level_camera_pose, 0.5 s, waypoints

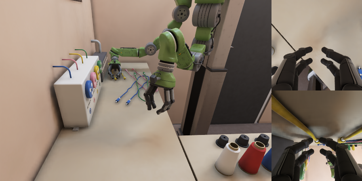R -151 447 1084, 9 52 -85, 99 1 12, 15, tips 18 -17 147, 18 14 146, -18 16 146, -18 -16 147. L 89 337 496, -15 97 -21, -78 1 62, 24, tips 18 20 146, 18 -20 147, -18 -20 147, -18 20 146. Base. Camera 474, 1 47 89, 100 -2 0
R462612521509552415599501512015t500500500i500500500m500500500r500500500 L522584374485597479422501562024t500500500i500500500m500500500r500500500 B500500500

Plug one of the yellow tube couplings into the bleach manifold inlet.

R463612519510552415599501512000t501511500i500494501m500492500r500508500 Lr500501500
